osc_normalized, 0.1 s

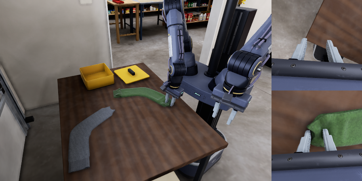R 352 2 15, 1 -9 -100, 16 -98 9, 27. L 417 321 183, 0 0 -100, 17 -99 0, 44. Base. Camera 950 507 631, -47 -67 -57, -81 58 -1

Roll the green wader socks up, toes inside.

[0.001, -0.020, -0.003, 0.000, 0.000, 0.000, 0.69, 0.000, 0.000, 0.000, 0.000, 0.000, 0.000, 0.21, 0.000, 0.000, 0.000]
